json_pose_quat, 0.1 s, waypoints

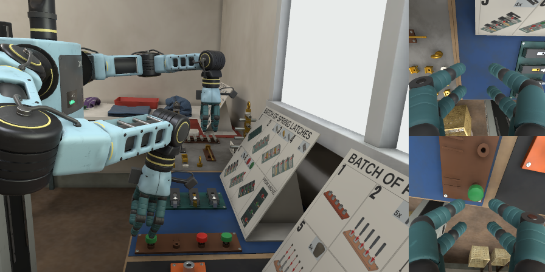R 318 -248 63, -24 -5 -97, 19 -98 0, 30, tips 19 -23 131, 19 23 131, -19 23 131, -19 -23 131. L 506 196 189, 0 -1 -100, 0 -100 1, 30, tips 19 23 131, 19 -23 131, -19 -23 131, -19 23 131. Base. Camera 371 -888 419, 11 97 -24, 99 -10 4
{"right": {"position": [0.318, -0.248, 0.063], "rotation": [0.011, 0.988, 0.094, -0.121], "gripper": 0.030, "thumb": [0.019, -0.023, 0.131], "index": [0.019, 0.023, 0.131], "middle": [-0.019, 0.023, 0.131], "ring": [-0.019, -0.023, 0.131]}, "left": {"position": [0.506, 0.196, 0.189], "rotation": [0.003, 1.000, 0.002, 0.001], "gripper": 0.030, "thumb": [0.019, 0.023, 0.131], "index": [0.019, -0.023, 0.131], "middle": [-0.019, -0.023, 0.131], "ring": [-0.019, 0.023, 0.131]}, "base": [0.000, 0.000, 0.000]}

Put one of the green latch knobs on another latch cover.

{"right": {"position": [0.318, -0.246, 0.057], "rotation": [0.011, 0.988, 0.091, -0.121], "gripper": 0.031, "thumb": [0.018, -0.024, 0.131], "index": [0.019, 0.024, 0.131], "middle": [-0.019, 0.022, 0.131], "ring": [-0.019, -0.022, 0.131]}, "left": {"position": [0.506, 0.197, 0.189], "rotation": [0.001, 1.000, 0.004, 0.001], "gripper": 0.031, "thumb": [0.019, 0.024, 0.131], "middle": [-0.019, -0.024, 0.131], "ring": [-0.019, 0.024, 0.131]}, "base": [0.001, -0.001, -0.001]}
